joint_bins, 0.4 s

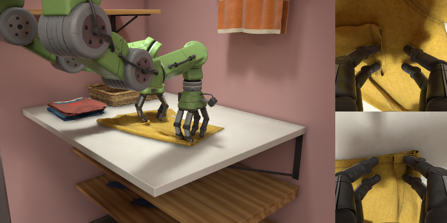R joints -14 -1 47 50 140 118 -32, 521 -91 822, 0 0 -100, -100 -9 0, 40, tips 19 -28 146, 18 28 147, -18 28 146, -18 -28 147. L joints -5 9 36 52 140 119 -64, 558 151 824, 0 -1 -100, 88 -48 0, 40, tips 18 28 147, 18 -28 146, -18 -27 147, -18 28 146. Torso joints 750. Base. Camera -242 -797 1193, 66 70 -27, 73 -68 -1

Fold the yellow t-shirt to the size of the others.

128 127 131 129 126 132 126 80 128 128 128 128 128 128 128 128 128 128 128 128 128 127 135 128 123 137 123 81 128 128 128 128 128 128 128 128 128 128 128 128 128 128 128 128
